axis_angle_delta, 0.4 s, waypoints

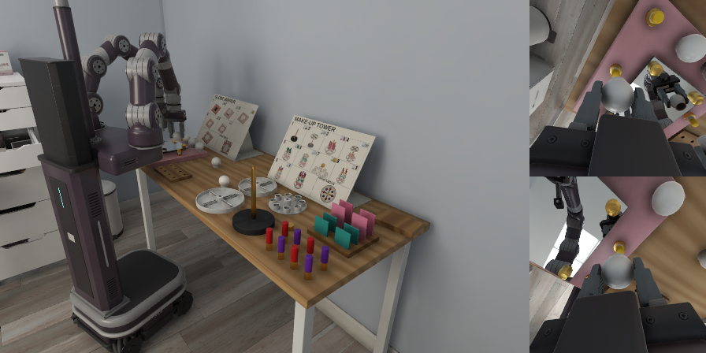R 376 2 128, 0 -1 -100, 51 -86 1, 43. L 459 215 128, 0 -2 -100, 6 -100 2, 43. Base. Camera -706 -1239 600, 76 51 -40, 56 -83 1

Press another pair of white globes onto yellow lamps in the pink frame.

right position: -0.1 0.2 -0.8; rotation: 0.82 -0.50 0.27 0.6; gripper: 3.4
left position: 0.1 0.2 -0.8; rotation: 0.66 -0.16 0.73 0.5; gripper: 3.3
base: 0.0 0.0 0.0
